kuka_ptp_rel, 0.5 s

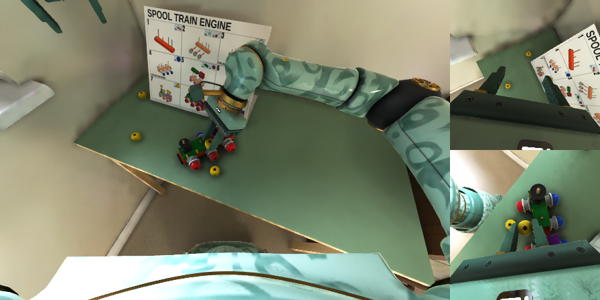R joints 95 21 -81 101 -106 88 -69, 450 39 93, -26 43 -87, 86 51 0, 29. L joints 147 46 -111 98 -126 108 43, 613 304 315, 44 25 -86, 51 -86 1, 78. Torso joints 172. Base. Camera 213 0 446, 51 -1 -86, -1 -100 0

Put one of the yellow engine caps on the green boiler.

R: PTP_REL {A1 0.56, A2 -3.77, A3 -0.43, A4 -5.47, A5 0.38, A6 0.10, A7 -1.77}
R: GRIP(19.1)
L: PTP_REL {A1 -0.06, A2 0.09, A3 -0.01, A4 -0.05, A5 0.01, A6 -0.08, A7 -0.06}
